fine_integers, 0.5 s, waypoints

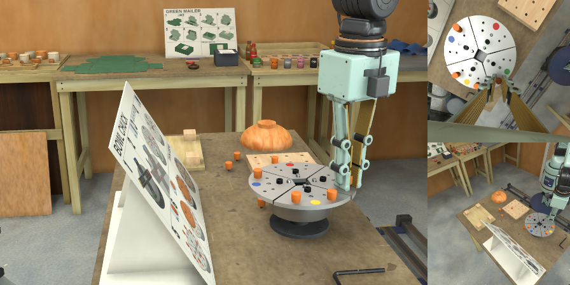R 761 395 118, 0 0 -100, -92 -38 0, 16. Base. Camera 1117 1251 507, -10 -94 -34, -99 11 -1
76116,39470,11820,26075,-17478,60,1575,0,0,0

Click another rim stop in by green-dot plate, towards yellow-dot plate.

76108,39558,11719,26090,-17496,34,0,-6,6,0
